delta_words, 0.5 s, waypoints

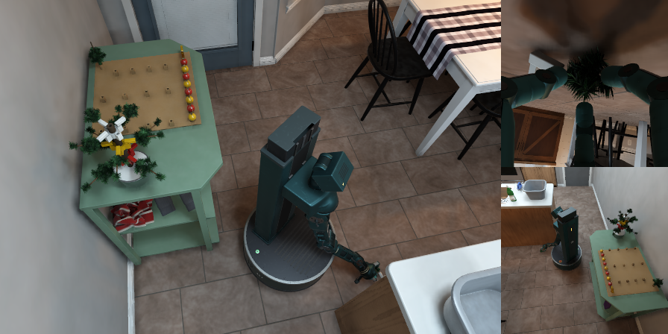R 786 2000 542, 63 73 28, -21 -18 96, 37, tips 0 -27 152, 23 13 153, -23 13 153. Base. Camera 2048, 2 85 53, 100 -2 0

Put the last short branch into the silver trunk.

R right 2 down 1 near 1 tipaway 0 close 9t500504500i495497500m504497500 B500500500
